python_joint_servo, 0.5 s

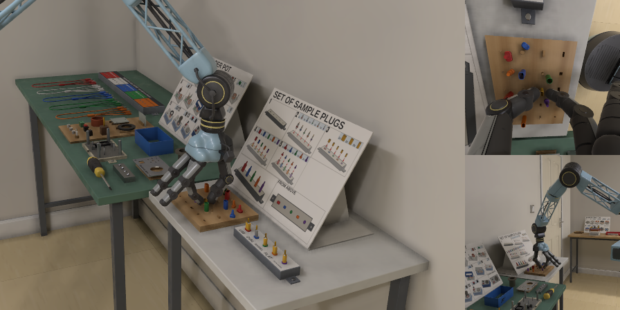R joints -38 52 -38 104 44 45 145, 688 119 43, -7 -1 -100, -98 -21 8, 9, tips 0 -17 176, 30 124 158, 0 15 178, -30 125 157. Torso joints 528. Camera 367 -1213 676, 26 90 -36, 96 -27 3
arm.servo_j([-0.669, 0.913, -0.657, 1.809, 0.760, 0.780, 2.526])
arm.gripper.move(0.009)
arm.move_thumb(0.000, -0.017, 0.176)
arm.move_index(0.030, 0.124, 0.158)
arm.move_middle(0.000, 0.015, 0.178)
arm.move_ring(-0.030, 0.125, 0.157)
torso.move(0.528)

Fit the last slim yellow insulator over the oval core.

arm.servo_j([-0.670, 0.913, -0.657, 1.807, 0.760, 0.780, 2.527])
arm.gripper.move(0.000)
arm.move_thumb(0.000, -0.010, 0.174)
arm.move_index(0.030, 0.123, 0.158)
arm.move_middle(0.000, 0.008, 0.176)
arm.move_ring(-0.030, 0.122, 0.159)
